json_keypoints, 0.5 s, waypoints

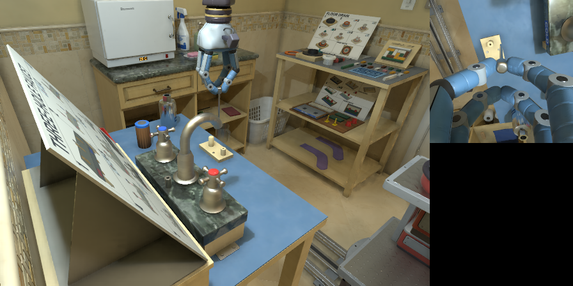R 654 -485 233, 0 0 -100, 98 -20 0, 7, tips 18 -11 146, 18 12 146, -18 4 146, -18 -6 146. Base. Camera 1054 41 467, -52 -68 -52, -81 59 3
{"arm": {"points": [654.5, -486.1, 353.4, 640.7, -482.8, 233.4, 667.5, -488.2, 233.3], "thumb": [18.3, -10.9, 146.3], "index": [18.4, 12.5, 146.2], "middle": [-18.4, 4.2, 145.9], "ring": [-18.4, -6.3, 145.8]}, "base": [0.0, 0.0, 0.000]}

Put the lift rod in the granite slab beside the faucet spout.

{"arm": {"points": [760.3, -445.8, 380.0, 750.5, -448.5, 260.0, 769.3, -441.7, 260.0], "thumb": [18.2, 2.0, 140.4], "index": [18.4, -6.9, 137.4], "middle": [-18.4, -14.2, 135.9], "ring": [-18.4, 11.2, 136.4]}, "base": [0.0, -0.1, 0.000]}
